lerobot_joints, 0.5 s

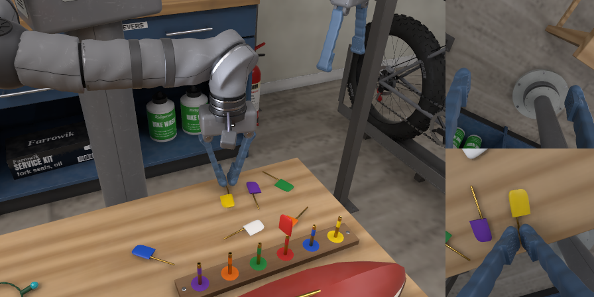R joints 74 8 -89 77 107 -103 128, 535 41 29, 0 0 -100, -44 -90 0, 2. L joints 75 63 -65 103 130 -127 92, 506 379 194, 0 0 -100, 15 -99 0, 124. Camera 1018 -319 532, -66 48 -58, 59 81 0
{"right_j1.pos": 73.5, "right_j2.pos": 7.6, "right_j3.pos": -88.6, "right_j4.pos": 76.8, "right_j5.pos": 106.7, "right_j6.pos": -103.3, "right_j7.pos": 127.8, "right_grip.pos": 2, "left_j1.pos": 74.5, "left_j2.pos": 62.9, "left_j3.pos": -65.4, "left_j4.pos": 102.7, "left_j5.pos": 130.5, "left_j6.pos": -127.3, "left_j7.pos": 91.9, "left_grip.pos": 100}

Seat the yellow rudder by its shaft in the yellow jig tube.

{"right_j1.pos": 72.0, "right_j2.pos": 7.3, "right_j3.pos": -88.9, "right_j4.pos": 75.6, "right_j5.pos": 104.8, "right_j6.pos": -101.8, "right_j7.pos": 126.6, "right_grip.pos": 5, "left_j1.pos": 74.5, "left_j2.pos": 62.9, "left_j3.pos": -65.4, "left_j4.pos": 102.7, "left_j5.pos": 130.5, "left_j6.pos": -127.3, "left_j7.pos": 91.9, "left_grip.pos": 100}
